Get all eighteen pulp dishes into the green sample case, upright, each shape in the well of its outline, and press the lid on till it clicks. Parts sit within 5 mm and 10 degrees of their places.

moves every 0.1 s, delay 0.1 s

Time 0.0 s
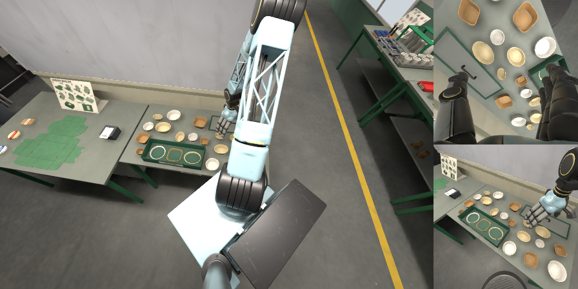C557 R523714428500600500425500434153t500408676i530590678m500590678r470590678e539539383

hold
B501500503
B505500510
B510500520
B516500530
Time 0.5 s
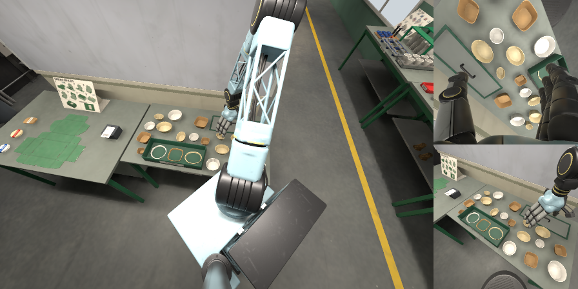C557 R523714428500600500425500434153t500408676i530590678m500590678r470590678e540539383

R498500500 B521501539
R498500500 B526501549
B530501557
B534502563
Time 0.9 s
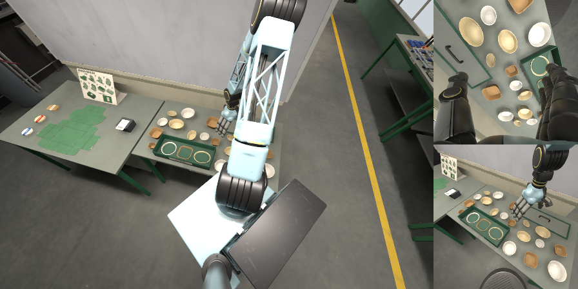C557 R523714428500600500425500434153t500408676i530590678m500590678r470590678e542539381

R499500500 B537502570
B539503575
B541503578
B543503580
